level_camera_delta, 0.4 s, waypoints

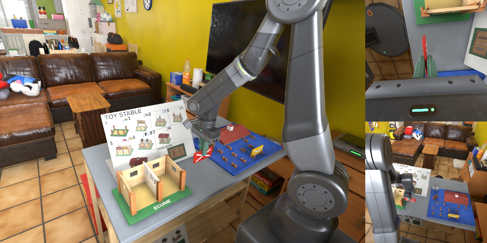R 109 454 661, 1 100 0, -59 0 81, 5. Base. Camera 1383, 3 44 90, 100 -6 0

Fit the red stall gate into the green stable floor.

R373493413499500501495 B500500500
